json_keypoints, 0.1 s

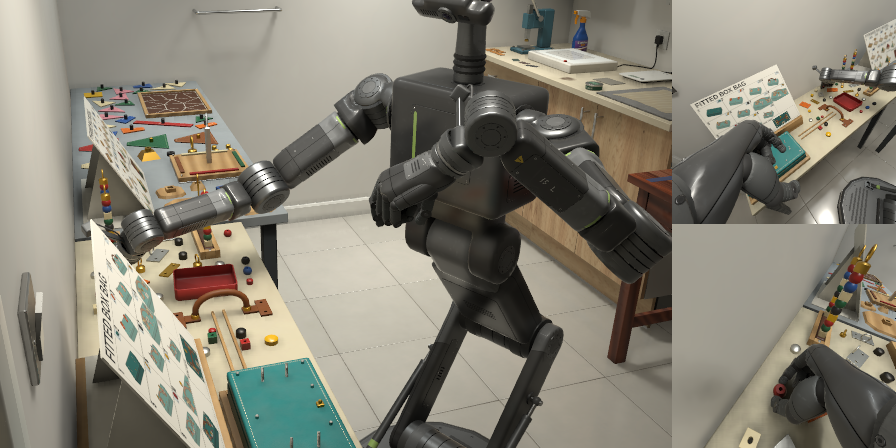R 589 -525 16, 37 -13 -92, -35 -94 0, 10, tips 15 28 124, 15 62 126, 6 44 74, -10 41 66, -21 39 59. L 431 202 375, -27 -28 -92, -76 65 2, 29, tips 15 -16 124, 15 -78 125, 6 -44 74, -10 -41 66, -22 -39 59. Base. Camera 1232 872 826, -64 -65 -41, -71 70 1
{"right": {"points": [544.9, -509.2, 126.7, 594.2, -511.5, 16.3, 583.9, -539.3, 16.2], "thumb": [15.3, 28.1, 124.4], "index": [15.4, 61.9, 125.7], "middle": [6.4, 43.5, 74.1], "ring": [-9.7, 40.6, 65.8], "little": [-21.5, 39.3, 59.2]}, "left": {"points": [463.4, 236.0, 485.1, 412.0, 218.4, 375.3, 449.3, 186.2, 374.1], "thumb": [15.0, -16.3, 124.4], "index": [14.9, -77.6, 125.3], "middle": [6.2, -43.6, 74.1], "ring": [-10.0, -40.7, 65.6], "little": [-21.7, -38.6, 59.3]}, "base": [0.0, 0.0, 0.000]}

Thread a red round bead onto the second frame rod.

{"right": {"points": [544.8, -509.0, 127.4, 593.4, -513.3, 17.0, 584.5, -537.2, 16.9], "thumb": [15.3, 30.4, 124.3], "index": [15.9, 57.5, 124.7], "middle": [6.4, 43.5, 74.2], "ring": [-9.7, 40.6, 65.9], "little": [-21.3, 39.0, 59.0]}, "left": {"points": [463.7, 236.0, 485.0, 412.2, 218.5, 375.2, 449.6, 186.1, 374.0], "thumb": [15.1, -15.9, 124.4], "index": [15.0, -77.5, 125.3], "middle": [6.1, -43.5, 73.7], "ring": [-10.0, -40.6, 65.2], "little": [-21.5, -38.6, 59.3]}}
